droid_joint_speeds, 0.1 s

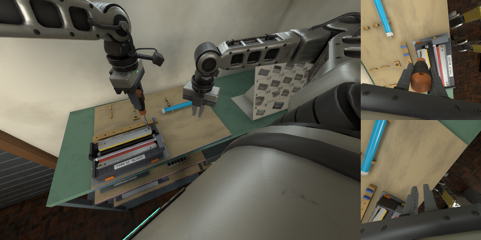R joints 104 79 -112 133 86 -82 113, 310 -293 149, 1 0 -100, -86 -50 -1, 13. L joints 117 -14 -117 67 -50 73 116, 423 -121 224, -1 -1 -100, -75 67 0, 33. Torso joints 472. Base. Head -38 51. Camera 100 -46 499, 50 -38 -78, -61 -79 0

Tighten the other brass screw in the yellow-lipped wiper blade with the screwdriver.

[0.00, -0.01, 0.00, -0.01, 0.00, 0.00, -0.01, 0.88, -0.12, -0.02, -0.01, -0.01, -0.09, -0.03, -0.26, 1.00, 0.000, 0.000, 0.000, 0.00, 0.00, 0.00]
